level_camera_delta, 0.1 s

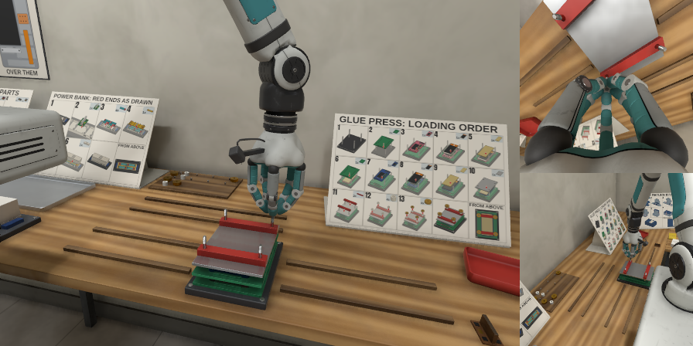R 39 245 529, -1 100 0, 18 0 98, 10, tips 0 -12 147, 12 -4 147, 8 11 147, -8 11 147, -12 -4 146. Base. Camera 361, 1 32 95, 100 -4 0

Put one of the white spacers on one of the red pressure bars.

R500508500500500500490t500513493i486507491m489485490r511485489l514503491 B500500500
